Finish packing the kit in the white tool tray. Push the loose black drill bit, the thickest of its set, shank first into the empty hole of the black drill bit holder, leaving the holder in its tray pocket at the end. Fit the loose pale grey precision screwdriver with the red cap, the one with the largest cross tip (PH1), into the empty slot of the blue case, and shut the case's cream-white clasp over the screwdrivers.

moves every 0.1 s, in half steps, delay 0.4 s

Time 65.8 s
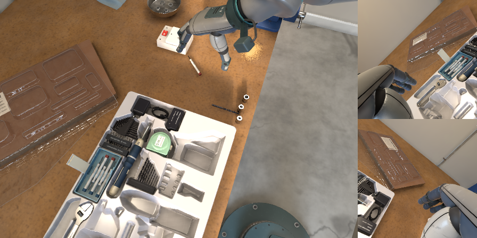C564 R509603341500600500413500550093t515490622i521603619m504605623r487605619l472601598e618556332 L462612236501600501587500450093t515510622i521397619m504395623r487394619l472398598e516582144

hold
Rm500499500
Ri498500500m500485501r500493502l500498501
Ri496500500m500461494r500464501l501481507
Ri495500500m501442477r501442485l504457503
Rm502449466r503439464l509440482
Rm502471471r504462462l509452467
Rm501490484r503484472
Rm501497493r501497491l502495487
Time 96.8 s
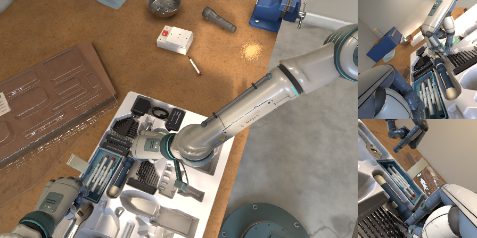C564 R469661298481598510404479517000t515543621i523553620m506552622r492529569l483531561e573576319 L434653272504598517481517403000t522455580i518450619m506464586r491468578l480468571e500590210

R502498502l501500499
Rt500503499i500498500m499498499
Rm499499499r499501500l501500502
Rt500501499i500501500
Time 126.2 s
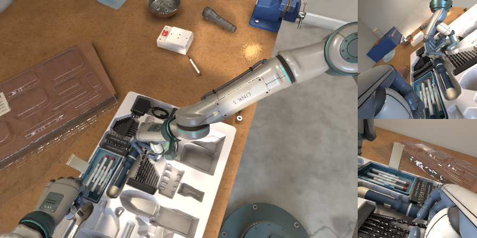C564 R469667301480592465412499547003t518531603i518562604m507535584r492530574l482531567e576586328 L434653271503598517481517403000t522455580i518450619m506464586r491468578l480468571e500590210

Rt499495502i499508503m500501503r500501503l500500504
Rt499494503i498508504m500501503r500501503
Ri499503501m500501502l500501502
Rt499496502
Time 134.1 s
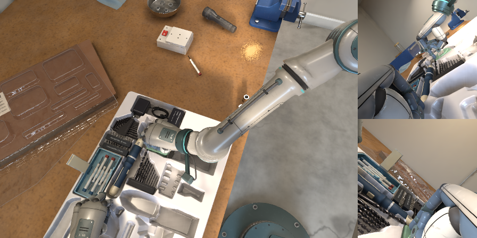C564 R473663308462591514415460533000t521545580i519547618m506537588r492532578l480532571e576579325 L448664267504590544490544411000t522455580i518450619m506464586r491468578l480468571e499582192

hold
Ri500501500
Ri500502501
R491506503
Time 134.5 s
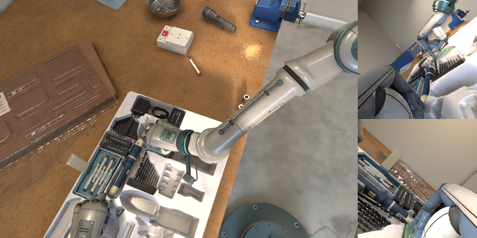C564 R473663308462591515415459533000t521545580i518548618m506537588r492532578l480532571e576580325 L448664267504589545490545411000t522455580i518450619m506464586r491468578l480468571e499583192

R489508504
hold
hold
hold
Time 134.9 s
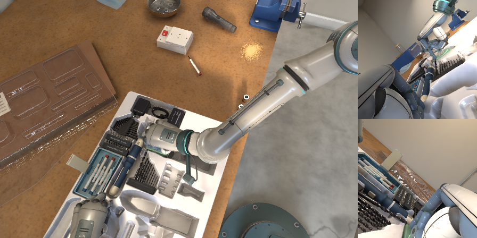C564 R473663308462591515415459533000t521545580i518549619m506537588r492532578l480532571e576580325 L448664267504589545490545411000t522455580i518450619m506464586r491468578l480468571e499583192

R492504499
R491504493
R489504490
R489504490
R489504490i500499500
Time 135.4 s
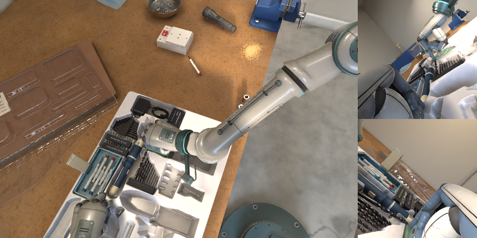C564 R472664308462591515415459533000t521545580i518550619m506537588r492532578l480532571e575580325 L448664267504589545490545411000t522455580i518450619m506464586r491468578l480468571e499583192

R489506490 Li500499500
hold
hold
Ri500498499
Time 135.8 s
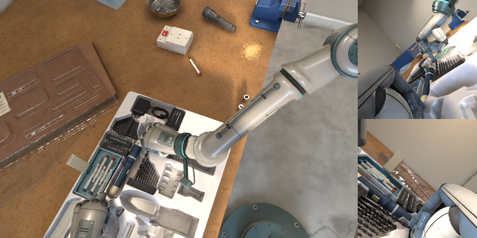C564 R471663305462591515415459533000t521545580i518551620m506537588r492532578l480532571e574580323 L448664267504589545490545411000t522455580i518451619m506464586r491468578l480468571e499583192

hold
hold
Ri500498499
R494502499i500497499
R491498493i500498500
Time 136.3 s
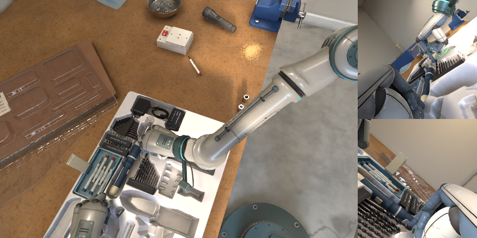C564 R471664304462591515415459533000t521545580i518550620m506537588r492532578l480532571e573580322 L448664267504589545490545411000t522455580i518450619m506464586r491468578l480468571e499583192

R485496479 Li500501500
R480500462i500501501
R481506456
R484512471i500501500
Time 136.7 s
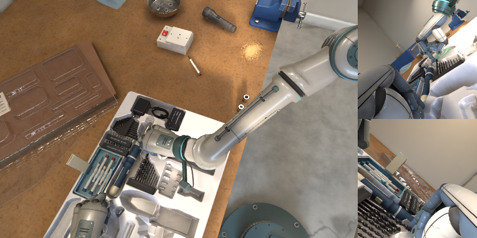C564 R471663304462591515415459533000t521545580i518549619m506537588r492532578l480532571e573580322 L448664267504589545490545411000t522455580i518450619m506464586r491468578l480468571e499583192

R488516486
R491518494500500500500
R492520499
R494526499
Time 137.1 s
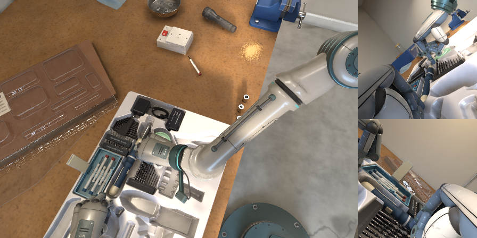C564 R469663296462591515415459533000t521545580i518549619m506537588r492532578l480532571e570580317 L448664267504589545490545411000t522455580i518450619m506464586r491468578l480468571e499583192

R494530497
R491532493 L502530502496502497500
R490532488
R490532486 Li500501500
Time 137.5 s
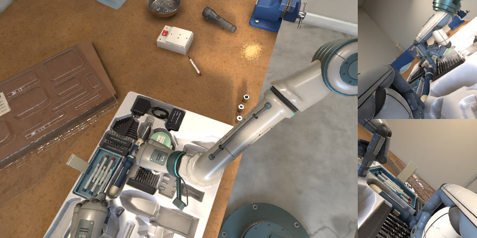C564 R467664294461591515415458533000t521545580i518550619m506537588r492532578l480532571e568581315 L448664267504589545490545411000t522455580i518450619m506464586r491468578l480468571e499583192

R488532484
R488530484
R490530488
Ri500498499
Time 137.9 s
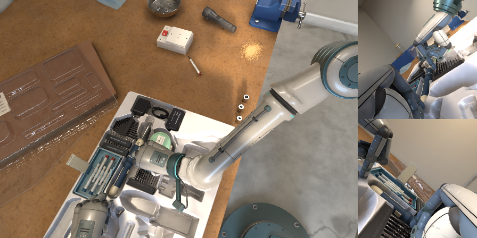C564 R467664293460590515416457534000t521545580i518550619m506537588r492532578l480532571e567582314 L448664267504589545490545411000t522455580i518450619m506464586r491468578l480468571e499584192

Li500502499
R492532497
Ri500500501e497518504
R494532497i500501501 Li500501500
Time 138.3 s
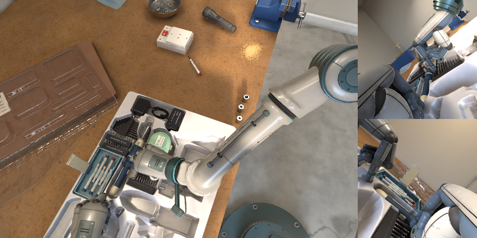C564 R466664290460590515416457534000t521545580i518550619m506537588r492532578l480532571e566582313 L448664267504589545490545411000t522455580i518449620m506464586r491468578l480468571e499584192

Ri500500501 Li500499500
R494526499i501497499 Li500501500
R494516501i501496499 Li500502499
R495506505i501495498 Li500501500
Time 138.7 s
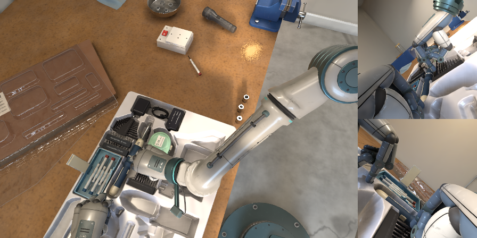C564 R466664290460590515416457534000t521545580i518551619m506537588r492532578l480532571e566582313 L448664267504589545490545411000t522455580i518449619m506464586r491468578l480468571e499584192

R499498508 Li500502499
R503496517
R509500530 Li501503499
R509504530 Li500501500
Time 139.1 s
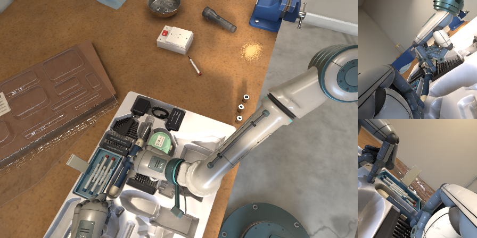C564 R466664290461591515416458533000t521545580i518551620m506537588r492532578l480532571e566582313 L448664267504589545490545412000t522455580i518449620m506464586r491468578l480468571e499584192

hold
Li500503499
hold
Li501504498
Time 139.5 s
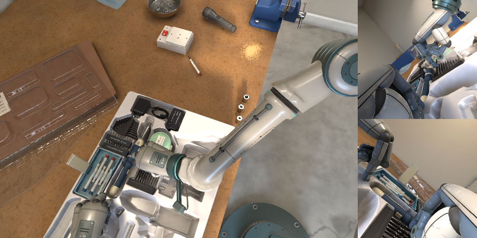C564 R468663293462591515415459533000t521545580i518547618m506537588r492532578l480532571e568580316 L448664267504589545490546412000t522455580i518449619m506464586r491468578l480468571e499583192

R495508503
R493514503
R494520501i500501501 Li500501500
R494524499 Li501504498
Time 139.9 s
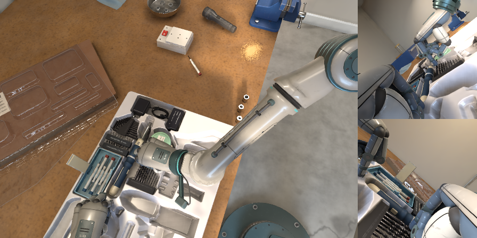C564 R469663294462591515415459533000t521545580i518547618m506537588r492532578l480532571e569580317 L448664267504589545490546412000t522455580i518450619m506464586r491468578l480468571e499583192

R494528497 Li500501499
R493532495i499503501 Li501503498
R493532493i499504501 Li501507497
R493534491i499504501 Li501508497
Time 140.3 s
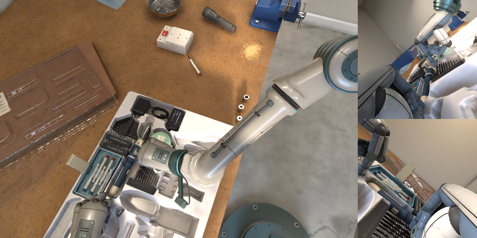C564 R468664295461591515415459533000t521545580i518546618m506537588r492532578l480532571e569581317 L448664267504589545490546412000t522455580i518450619m506464586r491468578l480468571e499583192

R493532493 L498530502i502510497
R493532493 Li502510496
R491532493 Li502511496
Li502512495
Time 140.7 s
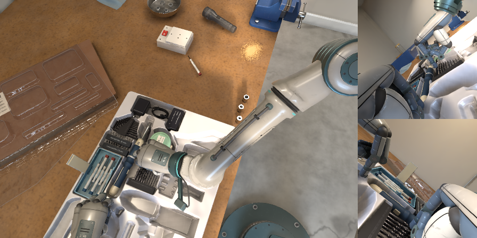C564 R468664293461591515416458533000t521545580i518550619m506537588r492532578l480532571e568581316 L448664267504589545490546412000t522455580i518449619m506464586r491468578l480468571e499584192

hold
hold
R494520501i499500500
R494510501500498498500i500499500
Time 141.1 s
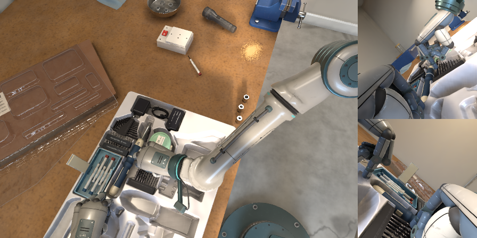C564 R468664292460591515416458534000t521545580i518551620m506537588r492532578l480532571e567582315 L448664267504589545490546412000t522455580i518451619m506464586r491468578l480468571e499584192

R495504505505500509500
R501500508511500522500 Li502510495
R502502512512500528500e499512506
R501508516512500526500
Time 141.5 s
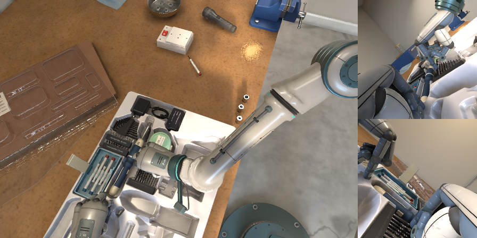C564 R468664292461591515416458533000t521545580i517551620m506537588r492532578l480532571e567581315 L448664268504589545490546412000t522455580i518452619m506464586r491468578l480468571e499584192

R500516512507500517500
R497520504
R494522497
R495522495
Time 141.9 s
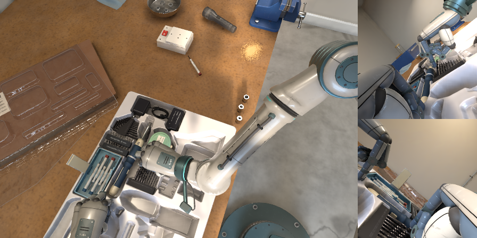C564 R468663294447582521424443530000t521545580i518550619m506537588r492532578l480532571e567582315 L448664268505589545490546412000t522455580i518452618m506464586r491468578l480468571e499584192

R493522495i501497499
R491522493i501496499
R489524490
R488524488 L499532496
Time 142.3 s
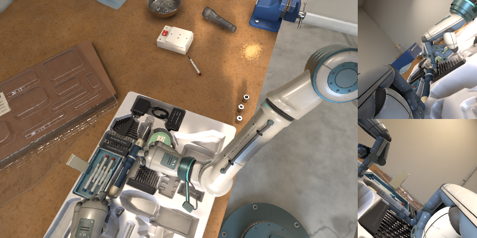C564 R468665295442578523428437529000t521545580i517553620m506537588r492532578l480532571e566585315 L448664268504589545490546412000t522455580i518452618m506464586r491468578l480468571e499584192

R487524490i501495498
Ri501494498
hold
Ri501496499
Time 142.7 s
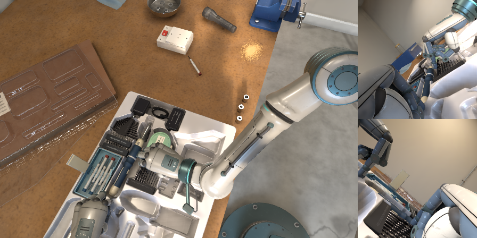C564 R469665294441577523428437529000t521545580i517553620m506537588r492532578l480532571e565585314 L448664268504589545490545411000t522455580i518452618m506464586r491468578l480468571e499584192

Ri501494498
R490518498i501493498
R492510501i501492497
R493504503i501492497
R497498504i501492497
R503496509i501492497
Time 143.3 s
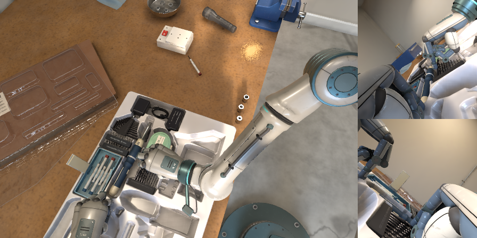C564 R468665293441577523428437529000t521545580i517553620m506537588r492532578l480532571e565585313 L448664268504589545490545411000t522455580i518452618m506464586r491468578l480468571e499584192

R504496511i501492497
R501502508i501495498
Ri500498499
hold
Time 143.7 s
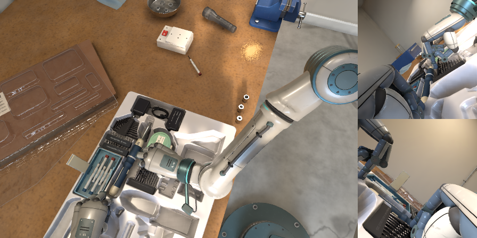C564 R468664294442578523427438529000t521545580i518549619m506537588r492532578l480532571e566584314 L448664268504589545490546412000t522455580i518452618m506464586r491468578l480468571e499583192

R495506503
R495506503498500498500i500498499
R493506503496500489500i500499500
R491508503493500481500
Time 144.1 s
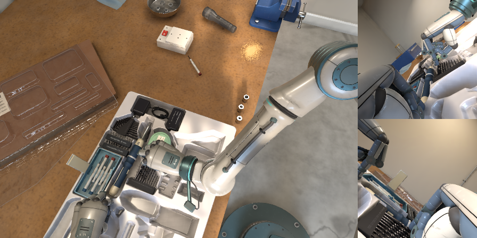C564 R469663295442578523427438529000t521544580i518546618m506537588r492532578l480532571e567583315 L448664268504589545490546412000t522455580i518452618m506464586r491468578l480468571e499583192

R491510505491500478500i500499500
R493512503491500480500i500501500
R494516501494500487500
R494520501i500501500
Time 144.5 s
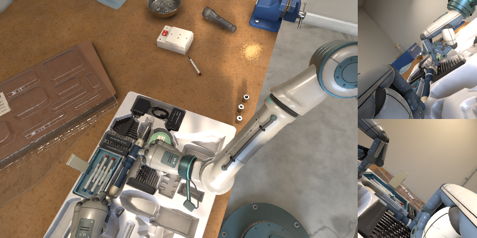C564 R469663295446582521424442530000t521545580i518547618m506537588r492532578l480532571e567582315 L448664268504589545490546412000t522455580i518452618m506464586r491468578l480468571e499583192

hold
Li502509496
R496514501i500498499 Li502509496
hold
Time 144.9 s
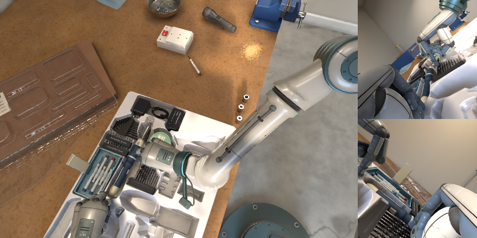C564 R469664295455588517418452532000t521545580i518548619m506537588r492532578l480532571e569581316 L448664268504589545490546412000t522455580i518452618m506464586r491468578l480468571e499584192

R498510502500498498500 Li500513494
R497496504501490496500 Li498510495
R495482505499480496500e526494530 Li500511495
R493482505499466496500i500497499 Li502511495
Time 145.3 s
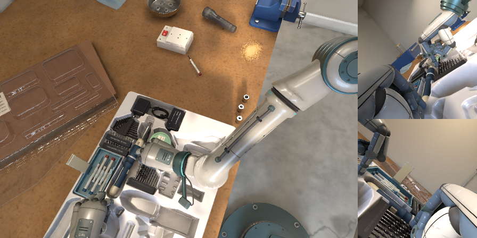C564 R469664295455588517418452532000t521545580i518550619m506537588r492532578l480532571e568581316 L447664268504589546490546412000t522455580i521451619m506464586r491468578l480468571e499584192

R493490505499454496500i500499500
R495498503498448498500i500501500 Li502509495
R495502503498446498500i500501500
R495504503500446498500 Li502510495
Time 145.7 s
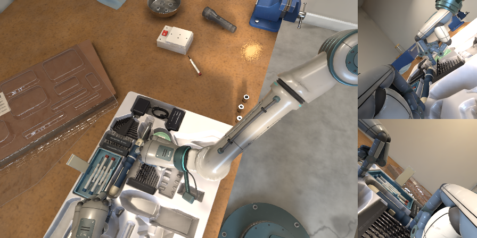C564 R469661295455589512414454523000t521545580i518549619m506537588r492532578l480532571e571580320 L448664268505589545490546412000t522455580i518454618m506464586r491468578l480468571e499583192

R495504503500446498500 Li503511495
R498506502498448498500i500499500
R497508504498446498500i500498499 Li503511495
R495512503498446500500i500499500
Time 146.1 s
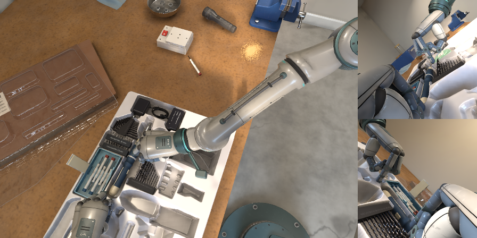C564 R470660295456589495411455489000t521545580i518550619m506537588r492532578l480532571e579583330 L448664268505589545490546412000t522455580i518454618m506464586r491468578l480468571e499583192

R495514503498448500500i500501500 Li502510495
R496514501498448500500i500500501 Li502509495
R496512499500452500500i500501500 Li502508496
R496510499500468498500
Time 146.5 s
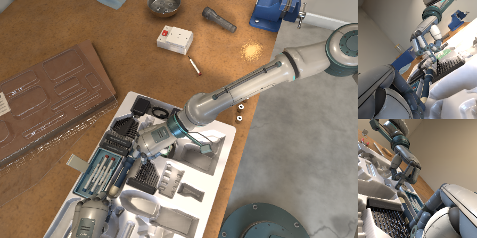C564 R471660295462590479422456455000t521545580i518548619m506537588r492532578l480532571e584595336 L448664268505589545490546412000t522455580i518454618m506464586r491468578l480468571e499583192

hold
hold
hold
hold
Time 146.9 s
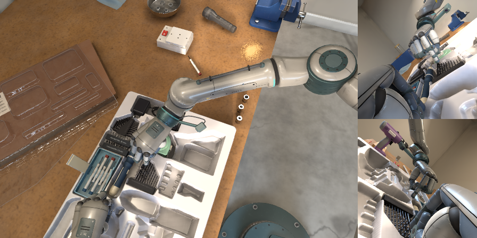C564 R471662295471590466443456430000t521545580i518550619m506537588r492532578l480532571e579607333 L448664268505589545490546412000t522455580i518454618m506464586r491468578l480468571e499583192

Li502509495
R494506501
hold
R492506501 Li502508496
Li501507497
R494506499
